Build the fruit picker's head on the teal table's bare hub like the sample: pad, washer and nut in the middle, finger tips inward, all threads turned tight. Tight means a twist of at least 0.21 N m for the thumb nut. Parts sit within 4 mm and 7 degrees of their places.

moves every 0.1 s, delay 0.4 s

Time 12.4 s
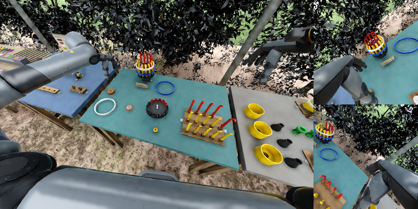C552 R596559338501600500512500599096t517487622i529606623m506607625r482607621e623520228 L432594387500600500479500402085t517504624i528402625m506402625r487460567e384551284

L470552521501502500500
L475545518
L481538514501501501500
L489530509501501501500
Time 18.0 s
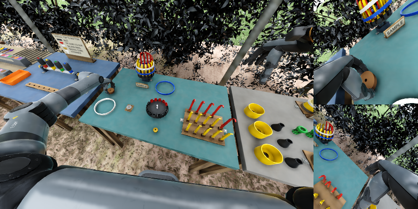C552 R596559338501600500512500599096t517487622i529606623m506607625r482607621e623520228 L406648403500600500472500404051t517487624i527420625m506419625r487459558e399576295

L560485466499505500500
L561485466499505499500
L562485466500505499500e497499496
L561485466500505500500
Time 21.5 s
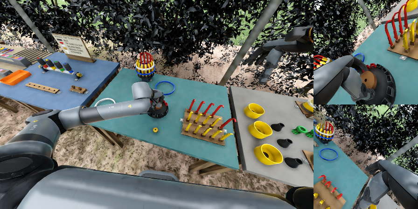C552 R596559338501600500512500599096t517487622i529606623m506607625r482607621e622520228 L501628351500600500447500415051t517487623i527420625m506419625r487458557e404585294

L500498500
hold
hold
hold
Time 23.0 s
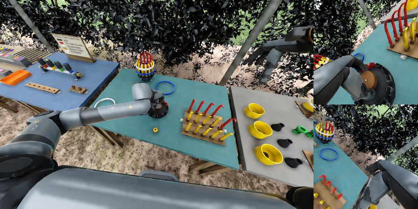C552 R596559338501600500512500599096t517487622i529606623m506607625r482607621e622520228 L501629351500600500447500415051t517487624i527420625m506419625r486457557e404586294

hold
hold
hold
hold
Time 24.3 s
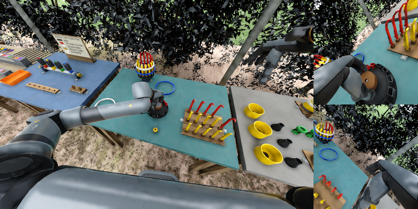C552 R596559338501600500512500599096t517487622i529606623m506607625r482607621e622520228 L501629352500600500447500415051t517489624i526421625m506422624r486457557e405586295

hold
hold
hold
L501498500
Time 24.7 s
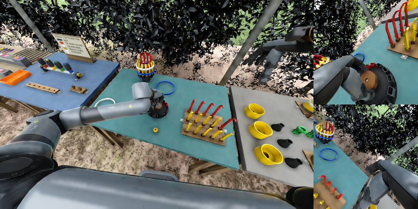C552 R596559338501600500512500599096t517487622i529606623m506607625r482607621e623520227 L501629351500600500447500415050t516488623i527420625m506421625r486457557e405586294

L500498501
L500498504t503490500i500505500
L500499505
L500500500
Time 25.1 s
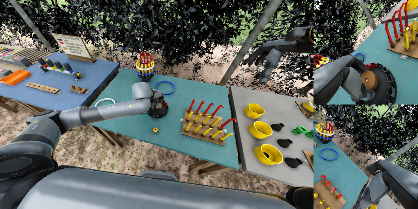C552 R596559338501600500512500599096t517487622i529606623m506607625r482607621e623520228 L501629351500600500447500415050t516488623i527420625m506421624r486457557e405586294

Lt501489499i500503499m500501500
Lt501489499
hold
hold
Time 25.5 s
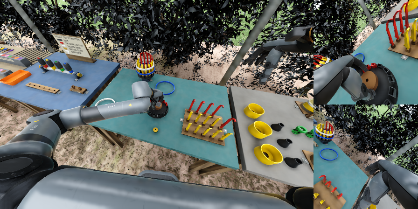C552 R596559338501600500512500599096t517487622i529606623m506607625r482607621e623520228 L501628352500600500447500415050t517489624i526421625m506423624r486457557e405585295

hold
hold
L501499500
L501498500
L500498502
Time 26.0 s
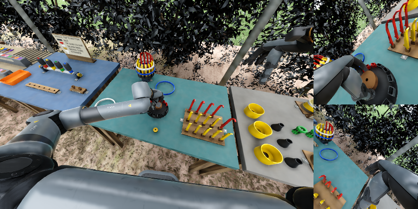C552 R596559338501600500512500599096t517487622i529606623m506607625r482607621e623520228 L501628352500600500447500415050t517488624i527420625m506422624r486457557e404586294

L500499504
L500501505
L500500500t500490499
hold
Lt500489499
hold
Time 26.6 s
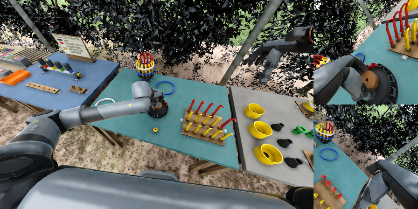C552 R596559338501600500512500599096t517487622i529606623m506607625r482607621e623520228 L500628352500600500447500415050t517488624i527420625m506422624r486457557e405585295

Lt501490499
Lt501489499
hold
L500499500
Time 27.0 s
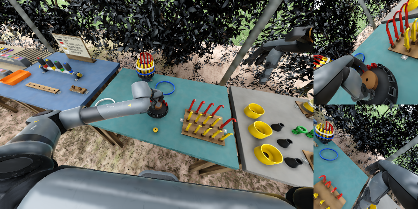C552 R596559338501600500512500599096t517487622i529606623m506607625r482607621e623520228 L500628352500600500447500415050t517488624i527421624m506422624r486457557e404585294

L500498501
L500499503
L500500504
L500500500t501490499
hold
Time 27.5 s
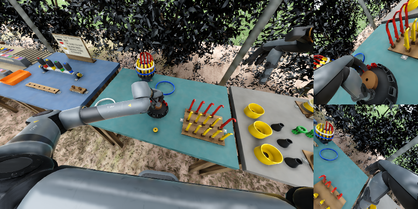C552 R596559338501600500512500599096t517487622i529606623m506607625r482607621e623520228 L500628352500600500447500415050t517488623i527420624m506422624r486457557e404585294

Lt501489499
Lt501490499
hold
hold
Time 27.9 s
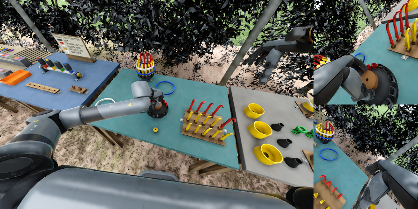C552 R596559338501600500512500599096t517487622i529606623m506607625r482607621e623520228 L500628352500600500447500415050t517488623i527420624m506422624r486457557e404585295

hold
L500501500
L500503499
L500505499
L500505499
L500505500
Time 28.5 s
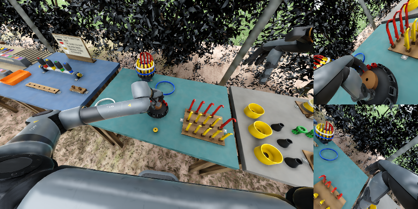C552 R596559338501600500512500599096t517487622i529606623m506607625r482607621e623520228 L500628352500600500447500415050t517488623i527420624m506422624r486457557e404585294

L500506500
L500506500
L500506500
L500505500
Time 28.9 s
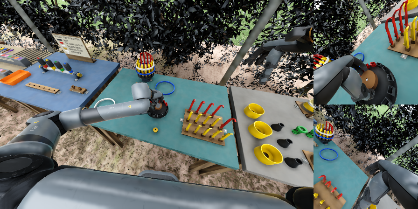C552 R596559338501600500512500599096t517487622i529606623m506607625r482607621e622520228 L500630352500600500447500415050t517487623i527420624m506421624r486457557e404586294

L500505500
L500506500
L500506500
hold
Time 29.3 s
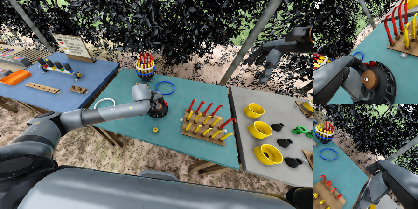C552 R596559338501600500512500599096t517487622i529606623m506607625r482607621e622520228 L500632352500600500447500415050t517487623i527420624m506421624r486457557e404587293

L500502500
hold
hold
L500501500t500495500i500503500m500502500
